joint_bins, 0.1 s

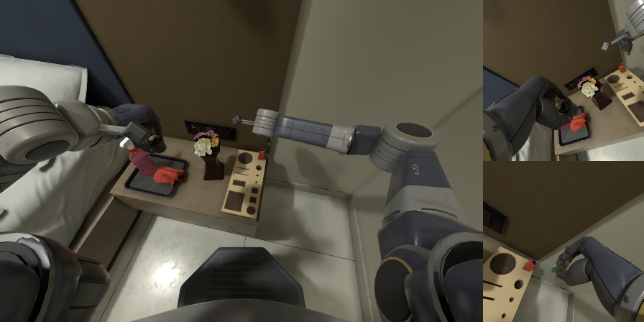R joints 23 79 -97 84 35 -82 86, 593 -115 234, 8 -12 -99, 94 -31 12, 5, tips 15 36 124, 24 54 125, 6 57 125, -10 43 56, -22 42 51. L joints 75 88 -60 134 73 -84 50, 401 215 429, 17 -2 -99, -98 12 -17, 18, tips 14 -24 124, 16 -69 125, 6 -45 63, -10 -43 56, -22 -42 51. Torso joints 257. Base. Head 0 54. Camera 105 1 756, 58 0 -81, 0 -100 0

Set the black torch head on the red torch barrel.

117 122 127 109 122 134 130 0 128 128 128 128 128 128 128 128 128 128 128 128 128 128 128 128 128 128 128 128 128 128 9 128 128 128 128 128 128 128 128 128 128 128 128 128 128 128 128 128 128 128 128 128
